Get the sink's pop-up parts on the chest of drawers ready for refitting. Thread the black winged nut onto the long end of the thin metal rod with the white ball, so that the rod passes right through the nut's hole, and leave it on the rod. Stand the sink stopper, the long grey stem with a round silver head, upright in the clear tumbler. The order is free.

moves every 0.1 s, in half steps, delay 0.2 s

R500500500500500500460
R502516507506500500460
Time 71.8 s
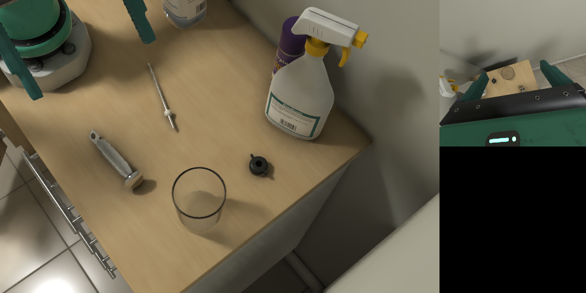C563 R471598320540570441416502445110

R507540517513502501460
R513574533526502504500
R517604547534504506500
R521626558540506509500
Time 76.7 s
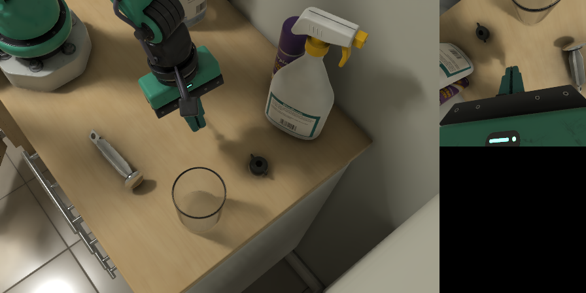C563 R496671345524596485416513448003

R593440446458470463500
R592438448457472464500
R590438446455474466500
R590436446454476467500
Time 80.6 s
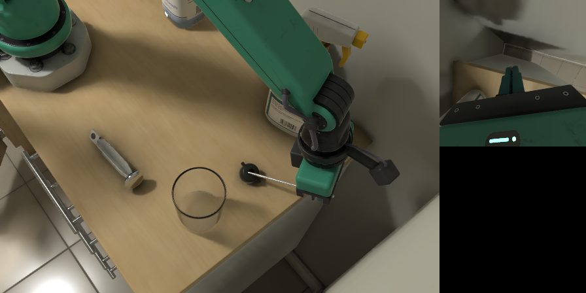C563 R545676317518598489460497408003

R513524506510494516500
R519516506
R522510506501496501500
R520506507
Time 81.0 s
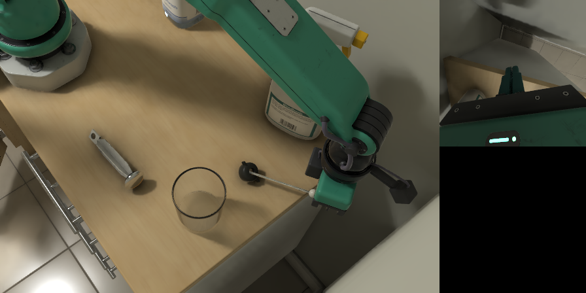C563 R547682319500600500465500406003

R514504505
R504502504
R483502507
R460502512500502500500
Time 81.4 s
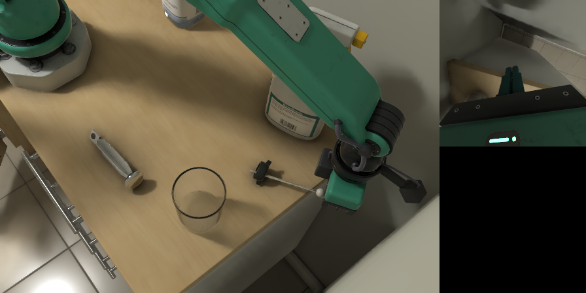C563 R550683320500600500466500406003

R439500518
R428500524499504499500
R422502527
R423502530499504499500
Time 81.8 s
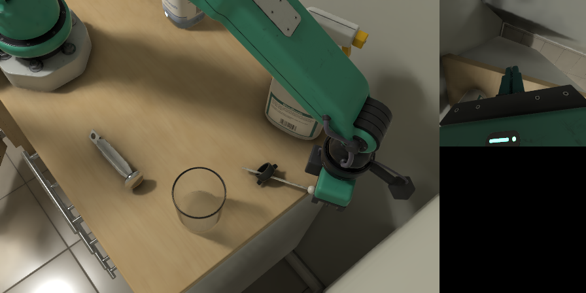C563 R545684321501600500466500406003

R432502525
R446502519499502499500
R465502512
hold
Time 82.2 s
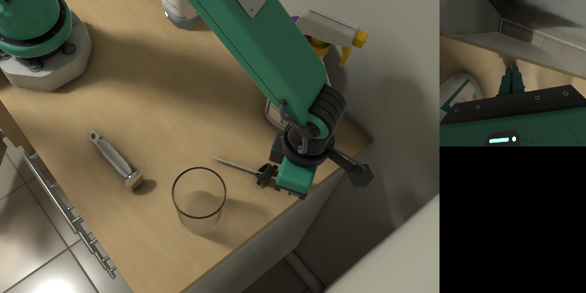C563 R531684326502600499464500407003

hold
hold
hold
R500478500
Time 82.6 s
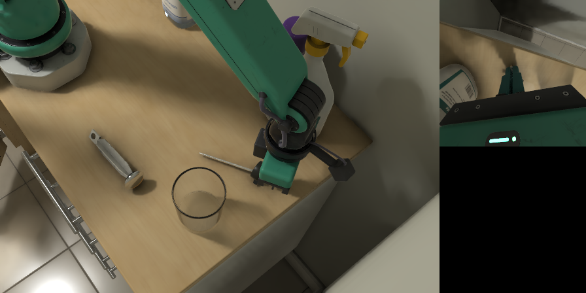C563 R528684327502600499464500407003

R493460505501504501500
R463456524506518508500
R429468544510532516500
R400482561510546519500
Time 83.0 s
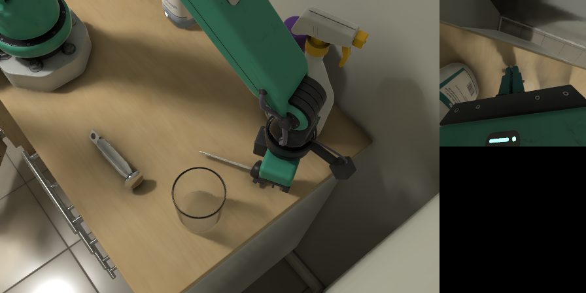C563 R528681327502600499463500407003

R387492571508552518500
R383498572504554511500
R383500572498556506500
R384500571493556496500
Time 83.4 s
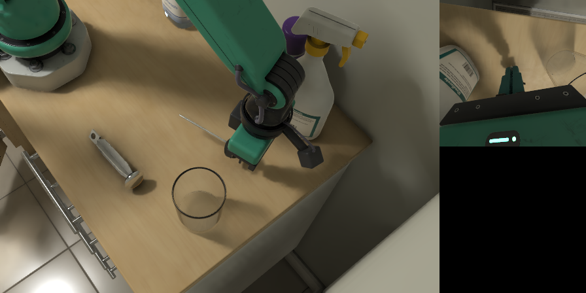C563 R511677337493600504440499420003

R389502568490554491500
R407514557491544489500
R433526542494534492500
R460536524497520495500
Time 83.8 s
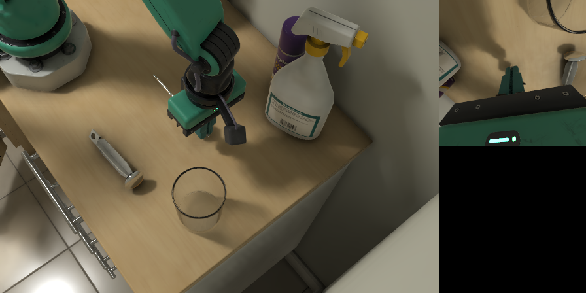C563 R494677347496600503420498439003

R481538513
R493530505
hold
hold
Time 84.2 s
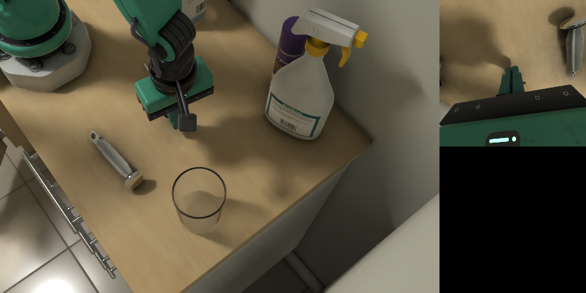C563 R485683353500600500412500452003

hold
R500502500500500500540
R500502500500500500540
R500500500500500500540
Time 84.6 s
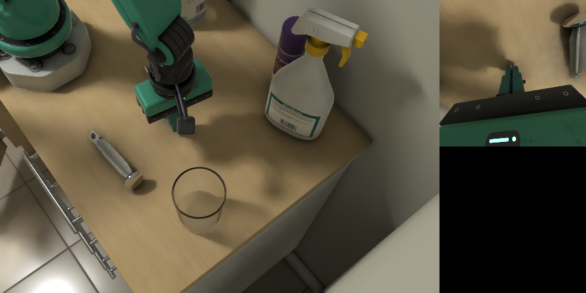C563 R485684353500600500412500452003

R500500500500500500527
hold
hold
R500496500
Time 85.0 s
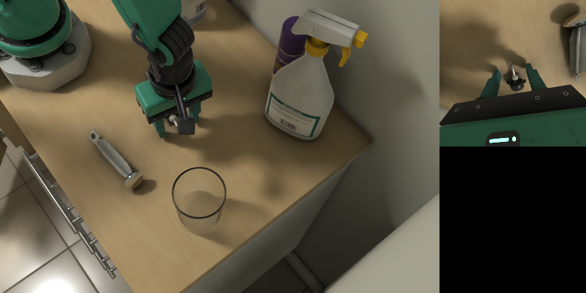C563 R485684353500600500412500452053

R500478500
R498458496
R489444479503496505500
R478440459508492509500
R465442437514486515500
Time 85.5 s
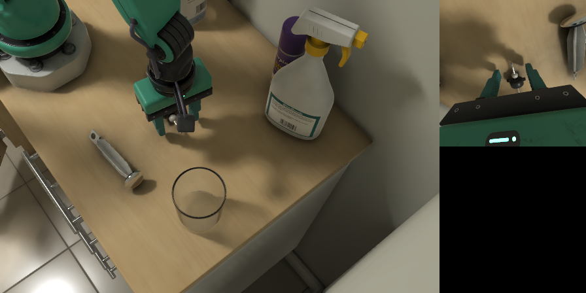C563 R485680352500600500412500452053

R457446422518482516500
R452454415524480516500
R451464414526478515500
R452486412529476512500
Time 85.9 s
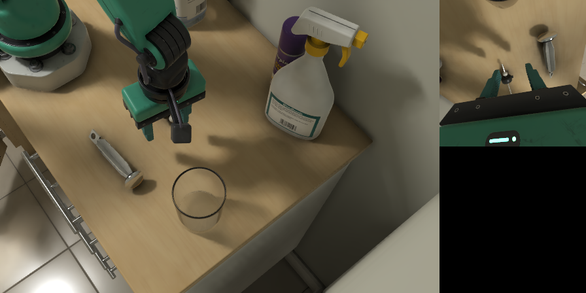C563 R480671342492599507416497445053

R455508418529478507500
R468530442521484503500
R481540473511490502500
R494536492
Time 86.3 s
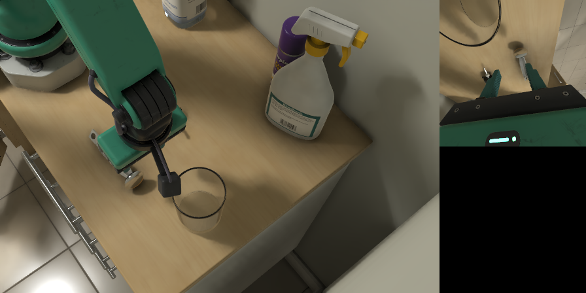C563 R471669327484596521424501435053

R500524500501498501500
R501512501
R501506501500500500500
hold
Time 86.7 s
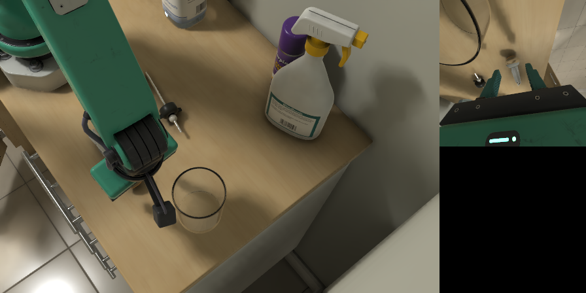C563 R470674325482595524426504433053

hold
hold
R497516503
R498532506
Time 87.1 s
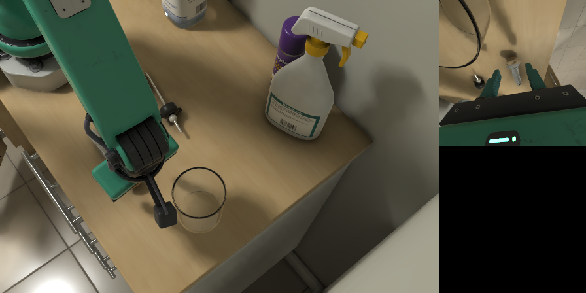C563 R470674325482595524426503433053

R496544507
R496546507
R495542506
R495536506
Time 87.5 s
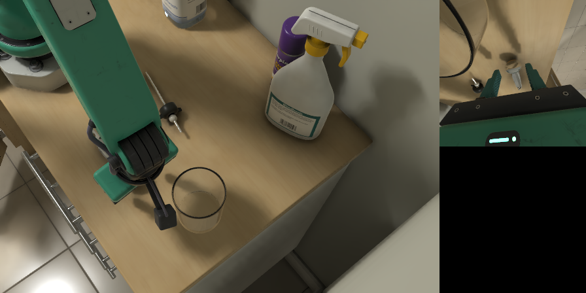C563 R469679326482595524426503433053

R496524504
hold
hold
hold
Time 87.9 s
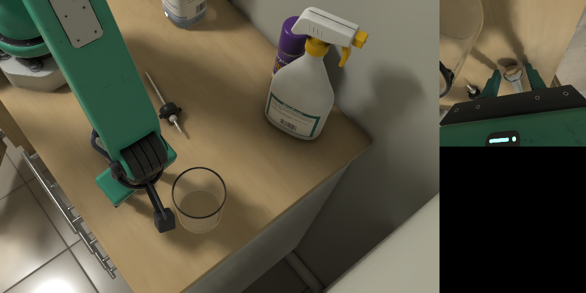C563 R469685327482595524426503433053

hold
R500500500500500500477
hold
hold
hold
